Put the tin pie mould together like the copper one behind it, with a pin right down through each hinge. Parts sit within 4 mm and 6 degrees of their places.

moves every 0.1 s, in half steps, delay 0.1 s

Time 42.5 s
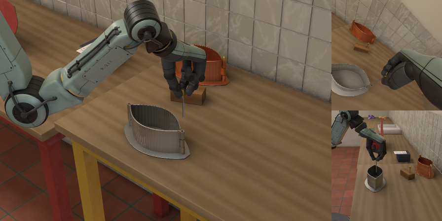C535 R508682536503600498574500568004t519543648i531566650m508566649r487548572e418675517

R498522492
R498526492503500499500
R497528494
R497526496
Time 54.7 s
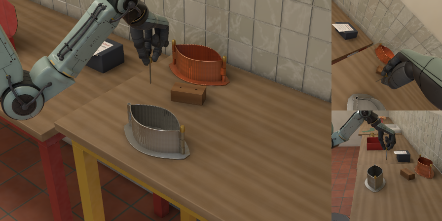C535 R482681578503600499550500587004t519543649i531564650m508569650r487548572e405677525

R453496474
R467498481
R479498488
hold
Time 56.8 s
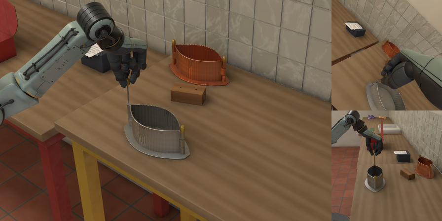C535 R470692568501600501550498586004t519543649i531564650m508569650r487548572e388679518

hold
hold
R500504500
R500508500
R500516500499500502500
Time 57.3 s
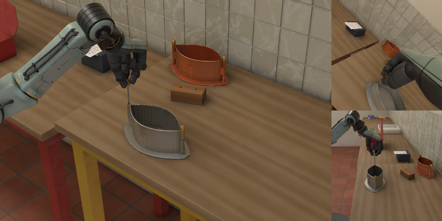C535 R470693568501600501550498586004t519543649i531564650m508569650r487548572e387679518

R500522500
R500526500
R500530500
R500534500
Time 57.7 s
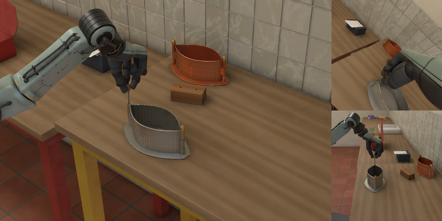C535 R470697568500600501550499586004t519543649i531564650m508569650r487548572e386679518

R500536500
R500534500501500498500
R500530500
R498522499
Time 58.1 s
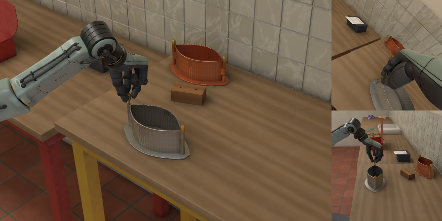C535 R470705568500600501550499586004t519543649i531564650m508569650r487548572e382679517

R498514499
hold
hold
R500500500
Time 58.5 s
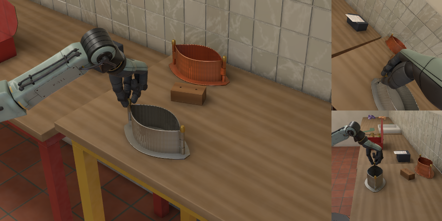C535 R470708568501600501550498586004t519543649i531564650m508568649r487548572e381679516

hold
Rt501504499i499498499r500499500
Rt500501500i500499500m500499500
R500502500t500499500i500501500m500501500r500501500
Rr500501500
Rt500499500i500501500m500501500
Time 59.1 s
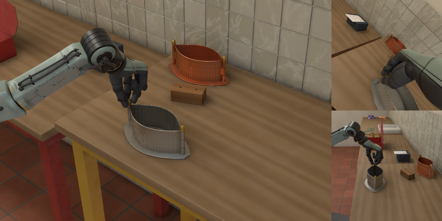C535 R470708568501600501550498586005t519543649i531564650m508569650r487547572e381679516

Rt500499500i500502500m500502500
Rt500497500i500504500m500504500
Rt500494500i501512501m500508500r500500502
Rt500491500i500513500m500509500r500500505
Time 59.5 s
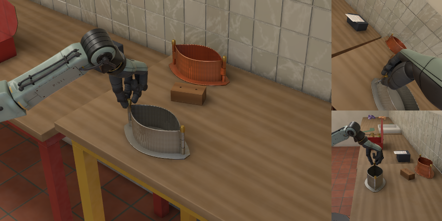C535 R470709568501600501550498586011t519540649i531568650m508572650r487548572e381679516

Rt500490499i500513499m500510500r500500506
Rt500492500i499509499m500508500r500500505
R502494501i500505500m500504500
R502488501m500501500
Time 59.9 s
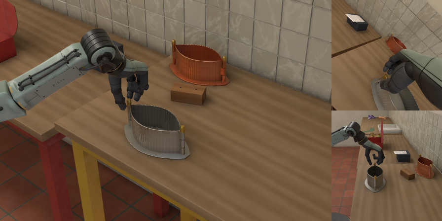C535 R470708568501600501550498586036t519529649i531583650m508584650r487548579e381679516

R500482500r500500501
R499476497
R497468496
R495458493
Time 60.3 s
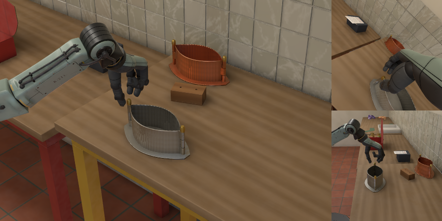C535 R470703568501600502550498586037t519528649i531584650m508584650r487548580e382679517

R493450487
R491446483499500502500
R487448482
R488452480
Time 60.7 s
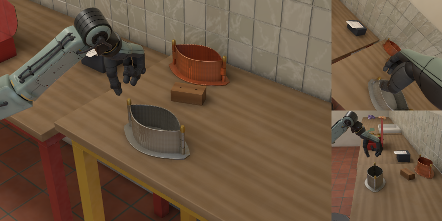C535 R468691564501600501550498586037t519528649i531584650m508584650r487548580e385679518

R489460482
R490468485496500503500
R492478489
R497486494
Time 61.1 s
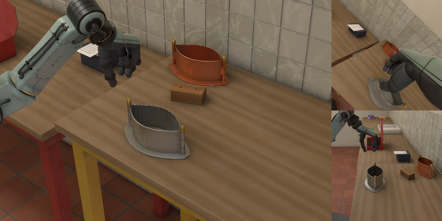C535 R466684561500600500550500586037t519528649i531584650m508584650r487548580e388679518

R499494497
hold
R500500500
hold
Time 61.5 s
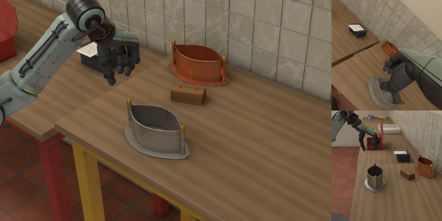C535 R466683561500600500550500586037t519528649i531584650m508584650r487548580e389679518

hold
hold
hold
hold
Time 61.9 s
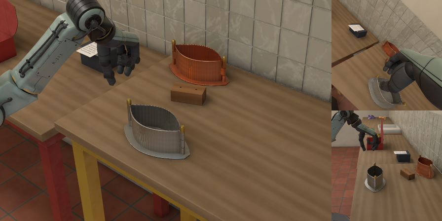C535 R466683561500600500550500586037t519528649i531584650m508584650r487548580e389679518

hold
hold
hold
hold
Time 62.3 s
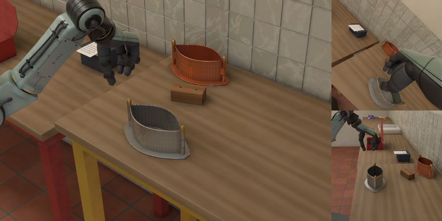C535 R466683561500600500550500586037t519528649i531584650m508584650r487548580e389679518

done
